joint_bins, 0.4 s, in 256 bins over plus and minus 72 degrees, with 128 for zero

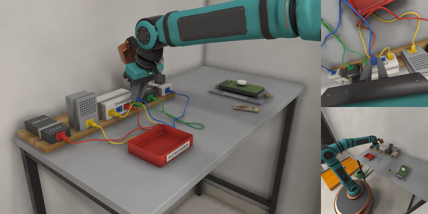R joints 11 -7 109 -3 55 5, 657 -121 101, 38 -11 -92, 26 97 -1, 16. Camera 131 576 431, 49 -78 -39, -85 -53 0

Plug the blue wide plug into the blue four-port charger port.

128 131 131 131 122 121 0
